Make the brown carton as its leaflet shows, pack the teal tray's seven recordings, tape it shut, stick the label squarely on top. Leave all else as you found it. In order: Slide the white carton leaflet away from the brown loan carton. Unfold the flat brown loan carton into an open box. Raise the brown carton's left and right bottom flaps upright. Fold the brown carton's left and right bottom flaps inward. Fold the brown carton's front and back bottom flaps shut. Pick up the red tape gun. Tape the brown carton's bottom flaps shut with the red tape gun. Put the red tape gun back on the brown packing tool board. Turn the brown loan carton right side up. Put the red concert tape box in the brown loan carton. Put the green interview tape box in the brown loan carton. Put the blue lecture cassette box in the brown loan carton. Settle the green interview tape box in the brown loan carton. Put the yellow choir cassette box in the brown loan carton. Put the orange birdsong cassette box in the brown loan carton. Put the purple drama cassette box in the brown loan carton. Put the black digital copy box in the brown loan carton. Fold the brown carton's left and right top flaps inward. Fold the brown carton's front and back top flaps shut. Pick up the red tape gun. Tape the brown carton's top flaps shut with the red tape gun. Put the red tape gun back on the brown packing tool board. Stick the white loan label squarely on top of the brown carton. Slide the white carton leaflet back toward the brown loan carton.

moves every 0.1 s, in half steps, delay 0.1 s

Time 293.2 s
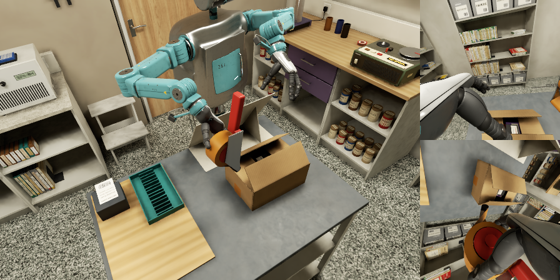C544 R499652396527529408566564539096t516489623i522609621m504608626e416630470 L553638449468587461422499563096t516512623i521396625m504394626e575612551

hold
hold
hold
hold
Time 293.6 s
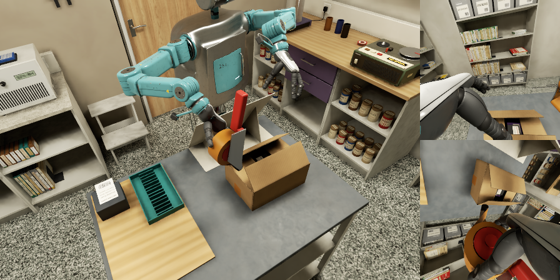C544 R501651396527528408566564539096t516489623i522609621m504608626e417630470 L555638450468586461422499562096t516512623i521396625m504394626e576612551

hold
hold
hold
hold
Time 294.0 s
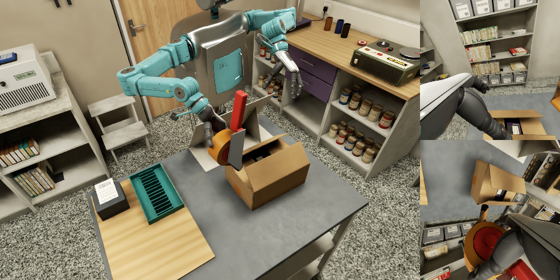C544 R501651396527528408566564539096t516489623i522609621m504608626e417630470 L555638450468586461422499562096t516512623i521396625m504394626e576612551

hold
Re499488502 Le500500500
hold
Re499480502 Le501500502
